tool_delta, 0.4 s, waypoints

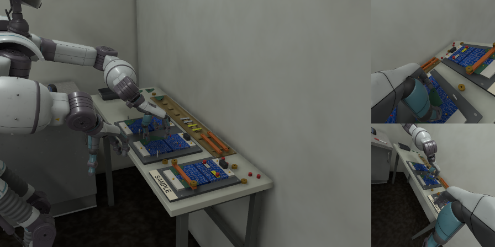R -242 630 1054, 0 100 0, 49 0 87, 119, tips 21 -14 152, 30 130 154, 6 130 155. L -109 751 1473, 4 100 -5, -97 3 -23, 36, tips 21 -19 154, 21 -97 154, 8 -54 91. Base. Camera 824, 1 42 91, 100 -2 0

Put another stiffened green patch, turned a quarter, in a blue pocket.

R501500499500500500500t500500500i500500500m500500500 L529511521500499489499t500499500i500500500m500500500 B500500500
